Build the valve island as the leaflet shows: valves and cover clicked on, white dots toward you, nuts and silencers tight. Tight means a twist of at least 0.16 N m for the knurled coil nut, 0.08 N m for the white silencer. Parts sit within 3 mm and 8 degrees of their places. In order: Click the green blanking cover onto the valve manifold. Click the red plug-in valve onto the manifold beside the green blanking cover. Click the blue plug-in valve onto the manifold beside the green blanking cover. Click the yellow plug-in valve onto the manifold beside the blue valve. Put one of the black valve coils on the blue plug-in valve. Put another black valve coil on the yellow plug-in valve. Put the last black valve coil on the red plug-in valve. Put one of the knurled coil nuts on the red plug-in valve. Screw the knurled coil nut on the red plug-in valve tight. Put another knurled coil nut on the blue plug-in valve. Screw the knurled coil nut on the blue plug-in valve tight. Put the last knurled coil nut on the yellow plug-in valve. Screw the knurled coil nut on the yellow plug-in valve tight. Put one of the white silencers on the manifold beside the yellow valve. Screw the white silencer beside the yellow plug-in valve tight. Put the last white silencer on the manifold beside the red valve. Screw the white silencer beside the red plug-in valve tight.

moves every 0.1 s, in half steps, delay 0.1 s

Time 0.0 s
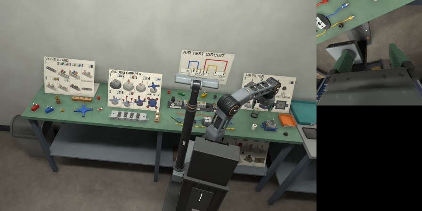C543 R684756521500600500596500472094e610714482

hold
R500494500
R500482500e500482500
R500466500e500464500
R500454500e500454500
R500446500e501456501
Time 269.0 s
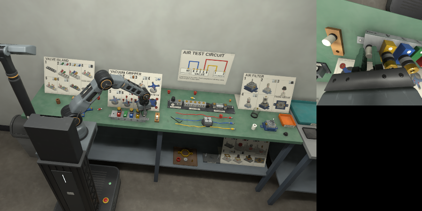C543 R492818562500600499400500492017e432717533

R500504500500616500500
R500502500500616500500
R500502500500608500500
R500502500500570500500
hold
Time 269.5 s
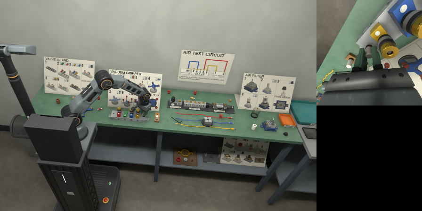C543 R493818562499600499430500572017e432717533

hold
hold
R500502500500500500515
R500502500500500500506
hold
hold
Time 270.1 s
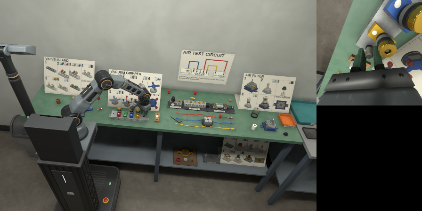C543 R492818562499600499434500575023e432717533

R500498500500474500500
R500498500501428499500
R500498500501392499500
R501498499500380500500
R500500500499378501500
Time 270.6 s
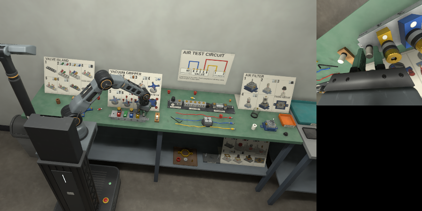C543 R492818562500600499404500529023e432717533

R500500500499376501500
R500500500500376500500
R500500500500378500500
R500500500499378501500
R500500500499378501500
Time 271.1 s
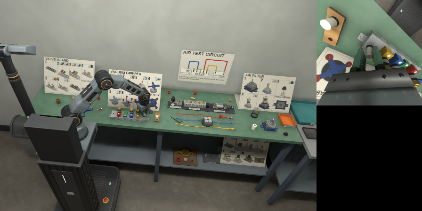C543 R493818562500600499440499420023e432717533

R500500500500378503500
R500500500501378501500
R500500500500378500500
R500500500500378500500
R500500500499376501500
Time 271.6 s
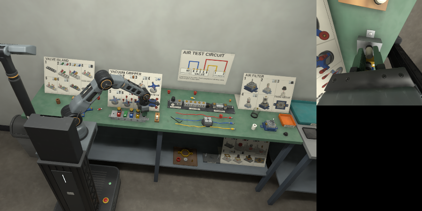C543 R493818562500600499545499410023e432717533

R500500500499378501500
R500500500500378500500
R500500500500378500500
R500500500499378501500
R500500500499378501500
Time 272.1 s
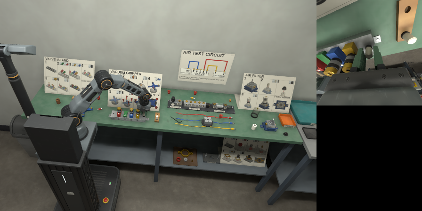C543 R493818562500600499600500499023e432717533

R500500500500376500500
R500500500500378500500
R500500500499378501500
R500500500499378501500
R500500500501378501500
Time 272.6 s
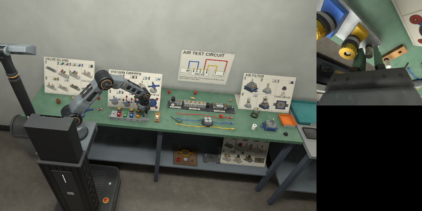C543 R493818562500600499545501589023e432717533

R497498500501376501500
R497500500500404500486
R499500501500450500500
hold
hold
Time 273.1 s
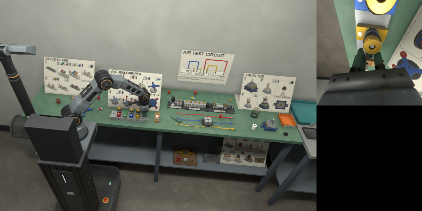C543 R492818562500600499480501598023e432717533

hold
hold
hold
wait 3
R500500500500550500500
R500500500500598500500
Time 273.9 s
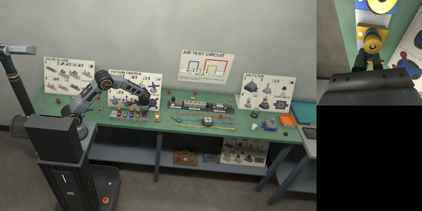C543 R492818562500600499493501600017e432717533

R500500500500620500500
R500500500499622499500
R500500500499622499500
R500500500499622499500
R500500500501622499500
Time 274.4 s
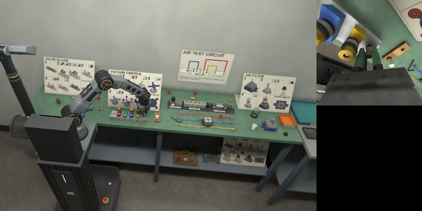C543 R492818562500600499585501552017e432717533

R500500500501622499500
R500500500499622499500
R500500500499624499500
R500500500500622497500
R500500500501622499500
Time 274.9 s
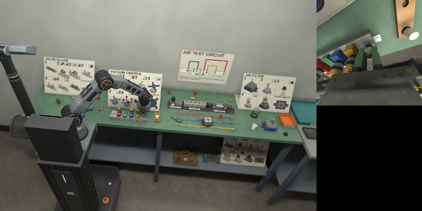C543 R492818562500600499585500447017e432717533

R500500500501622499500
R500500500500622500500
R500500500500622500500
R500500500500624497500
R500500500500624497500
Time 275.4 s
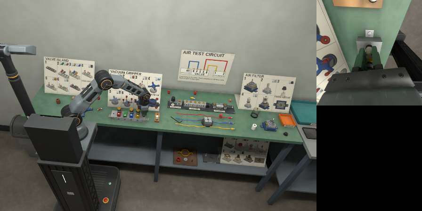C543 R492818562500600499490499401017e432717533

R500500500500622500500
R500500500500622500500
R500500500501622499500
R500500500501622499500
R500500500499624499500
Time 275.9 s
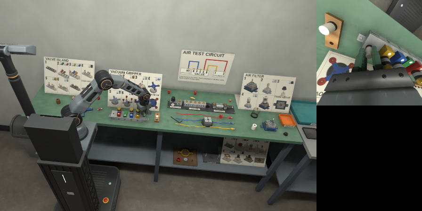C543 R492818562499600499407499464017e432717533

R500500500499624499500
R500500500500622497500
R500500500500622497500
R500500500500614497515
R500500500500574500506
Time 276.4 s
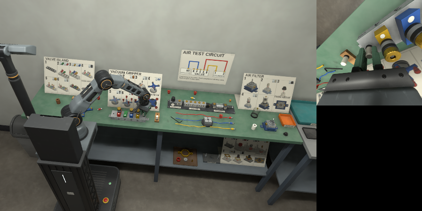C543 R492818562500600499425500566017e432717533

R500500500500528500500
hold
hold
hold
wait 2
R501500501500452500500
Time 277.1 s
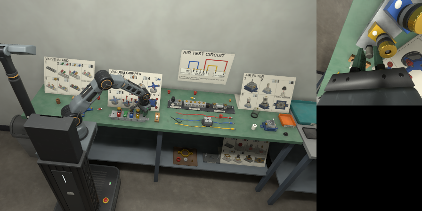C543 R492818562500600499434500575023e432717533

R501500501500402500500
R500500500500380500500
R500500500500378500500
R500500500500376500500
R500500500499376501500
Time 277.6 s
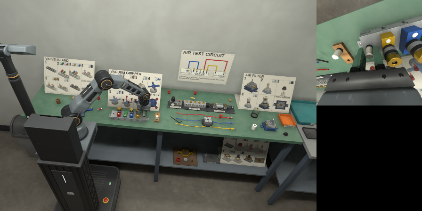C543 R493818562500600499400500496023e432717533

R500500500499378501500
R500500500499378501500
R500500500500378500500
R500500500501378501500
R500498500500378503500
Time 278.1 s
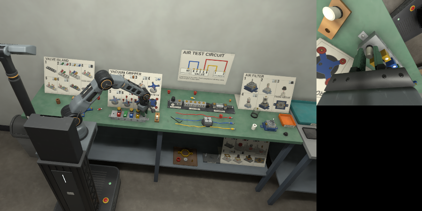C543 R493818562500600499459499409023e432717533

R500500500499378501500
R500500500500376500500
R500500500500376500500
R501500499500378500500
R500500500499378501500
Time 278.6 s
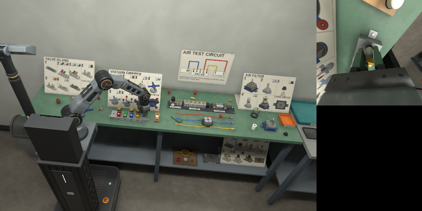C543 R493818562500600499564499423023e432717533

R500500500499378501500
R500500500500378500500
R500500500500378500500
R500498500499378501500
R500500500499376501500
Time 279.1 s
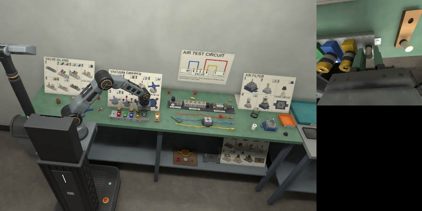C543 R493818562500600499598500522023e432717533

R500500500501376501500
R500500500501378501500
R500500500500378500500
R499500501500378500500
R497500500500386500486
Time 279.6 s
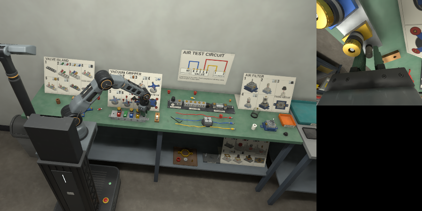C543 R493818562500600499524501597023e432717533

R497500500500426500500
R500500500
hold
hold
hold
R500500500500548500500
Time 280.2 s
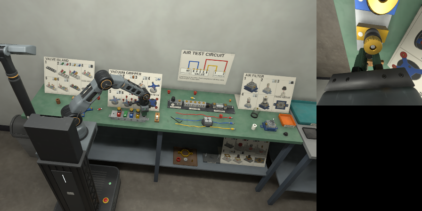C543 R492818562500600499480501598017e432717533

R500500500500598500500
R500500500500622500500
R500500500500622500500
R500500500500622500500
R500500500499622499500
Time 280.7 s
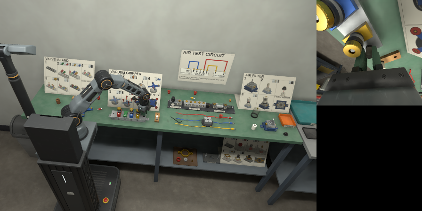C543 R492818562500600499564501577017e432717533

R500500500499622499500
R500500500500624500500
R500500500501624499500
R500500500500622497500
R500500500499622499500
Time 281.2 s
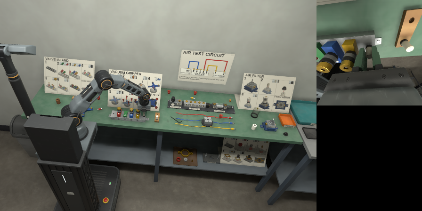C543 R492818562500600499597500477017e432717533

R500500500500622500500
R500500500501622499500
R500500500500622497500
R500500500499622499500
R500500500500622500500
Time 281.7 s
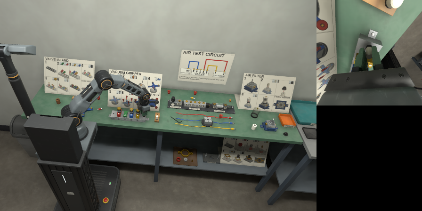C543 R492818562500600499523499403017e432717533

R500500500501622499500
R500500500499622499500
R500500500499624499500
R499500501500624497500
R499500501501622499500
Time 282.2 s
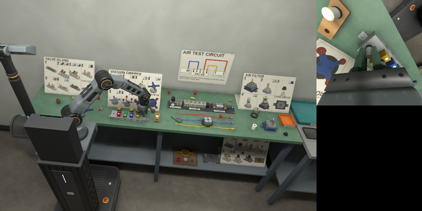C543 R492818562500600499423499436017e432717533

R499500501501622499500
R500500500501622499500
R500500500501622499500
R500500500499624499500
R500500500499614499514
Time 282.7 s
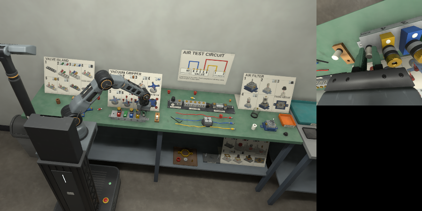C543 R492818562499600499408500540017e432717533

R500500500500574497506
hold
R500500500500504500500
hold
hold
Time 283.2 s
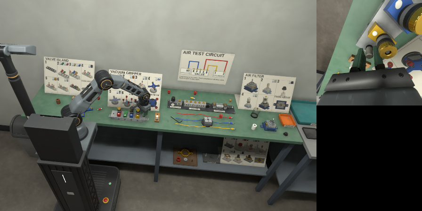C543 R492818562500600499434500575023e432717533

hold
hold
R501500501500452500500
R501498501500402500500
R500500500500378500500
R500500500500378500500
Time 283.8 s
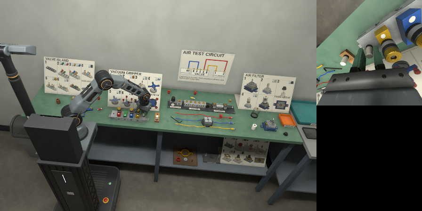C543 R493818562500600499404500528023e432717533

R500500500499378501500
R500500500499378501500
R500500500500378500500
R500500500501378501500
R500498500500378503500
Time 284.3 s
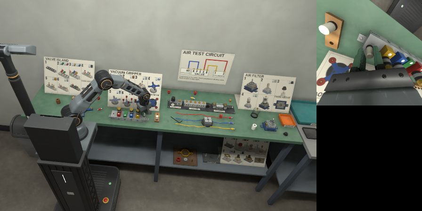C543 R493818562500600499432500427023e432717533

R500500500499376501500
R500500500500376500500
R500500500500378500500
R500500500500378500500
R500500500499378501500
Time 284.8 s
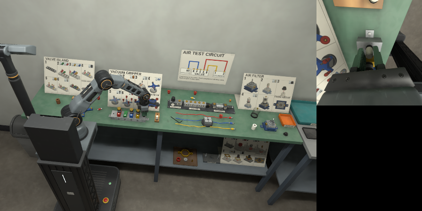C543 R493818562500600499535499406023e432717533

R500500500499378501500
R500500500499378501500
R500500500500378500500
R500500500501378501500
R500500500499378501500
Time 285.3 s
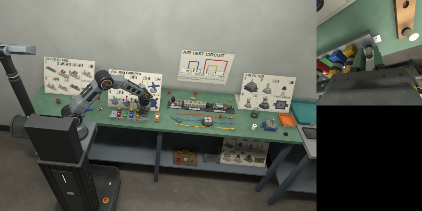C543 R493818562500600499598500478023e432717533

R500500500499378501500
R500500500500376500500
R500500500501378501500
R500498500500378500500
R500500500500378500500
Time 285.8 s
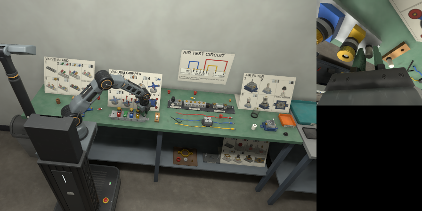C543 R493818562500600499554501584023e432717533

R500500500500378500500
R499500499499386501486
R497500500499426501500
R499500501500470500500
hold
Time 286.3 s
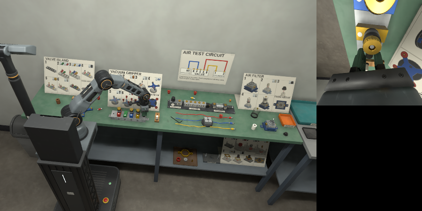C543 R492818562500600499480501598018e432717533

hold
hold
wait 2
R500500500500550500500
R500500500501598499500
R500500500501622499500
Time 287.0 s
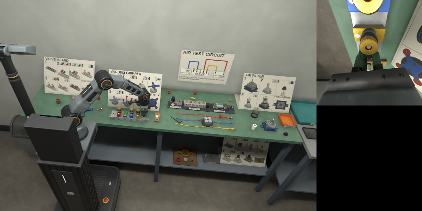C543 R492818562500600499514501599017e432717533

R500500500501622499500
R500500500500622500500
R500500500500622500500
R500500500501622499500
R500500500500624497500
